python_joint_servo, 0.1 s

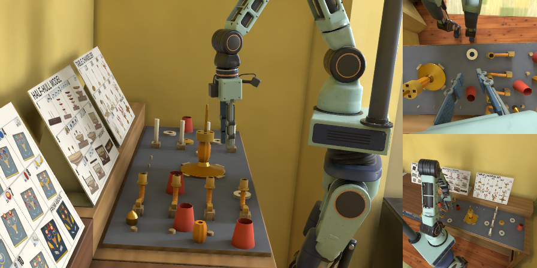R joints -15 22 21 126 -12 39 16, 327 197 988, -7 -5 -100, -49 87 -1, 38. Torso joints 438. Base. Camera 8 1759 1418, 24 -94 -26, -96 -26 6
arm.servo_j([-0.265, 0.379, 0.368, 2.196, -0.216, 0.688, 0.278])
arm.gripper.move(0.038)
torso.move(0.438)
base.move(0.000, 0.000, 0.000)

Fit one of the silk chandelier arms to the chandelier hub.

arm.servo_j([-0.327, 0.432, 0.415, 2.181, -0.294, 0.681, 0.183])
